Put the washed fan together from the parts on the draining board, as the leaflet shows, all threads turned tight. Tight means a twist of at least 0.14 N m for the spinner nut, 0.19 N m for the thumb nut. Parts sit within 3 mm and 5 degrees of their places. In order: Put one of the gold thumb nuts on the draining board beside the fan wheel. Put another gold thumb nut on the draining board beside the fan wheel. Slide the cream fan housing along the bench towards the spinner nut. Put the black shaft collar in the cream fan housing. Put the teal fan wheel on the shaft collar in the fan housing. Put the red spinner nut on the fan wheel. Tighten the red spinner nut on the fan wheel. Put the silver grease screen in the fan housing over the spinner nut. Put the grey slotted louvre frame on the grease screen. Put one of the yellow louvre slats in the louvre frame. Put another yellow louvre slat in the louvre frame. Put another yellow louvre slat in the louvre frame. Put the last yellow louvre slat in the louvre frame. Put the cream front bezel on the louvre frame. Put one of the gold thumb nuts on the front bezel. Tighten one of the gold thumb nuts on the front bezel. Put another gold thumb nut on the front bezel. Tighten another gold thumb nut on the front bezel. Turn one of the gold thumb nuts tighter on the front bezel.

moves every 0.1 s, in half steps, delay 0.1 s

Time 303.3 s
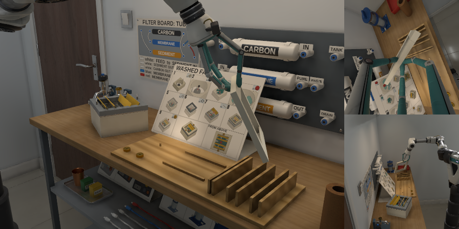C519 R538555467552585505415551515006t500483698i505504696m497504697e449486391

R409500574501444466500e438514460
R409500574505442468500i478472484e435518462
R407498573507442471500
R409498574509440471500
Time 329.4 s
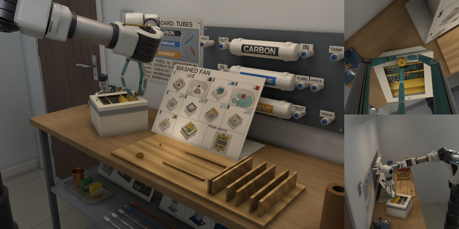C519 R462594598500600500482500402039t500475700i522513700m478513699e476531511

R496498498500360500500
R498498500500360500500
R498498500500360500500e502494498
R498496500500358500500
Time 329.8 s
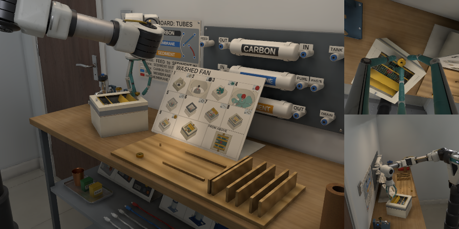C519 R462594598500600500559500419039t500475700i522513700m478513699e477528511

R496498498500358500500
R496498498500358500500
R496496498500360500500
R498496498500360500500
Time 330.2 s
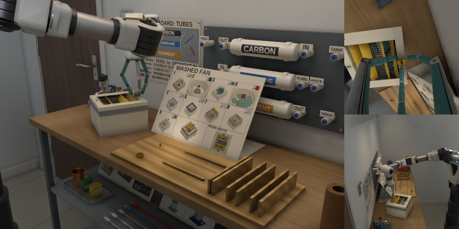C519 R462594598500600500599500488039t500475700i522513700m478513699e477526510

R498496500500360500500
R498498500500360500500
R496498500500358500500
R496498500500384500500
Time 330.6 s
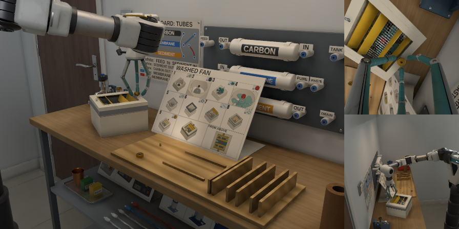C519 R462593598500600500577500564039t500475700i522513700m478513699e478524510

R496496500500426500500
hold
hold
hold
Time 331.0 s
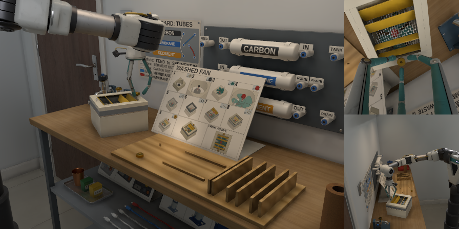C519 R462593598500600500535500594039t500475700i522513700m478513699e478523510

hold
Rt500503500i497498500m502499501
Rt500506500i495497500m504498501
Ri495497500m504497500
Rt500506500i495497500m505497500
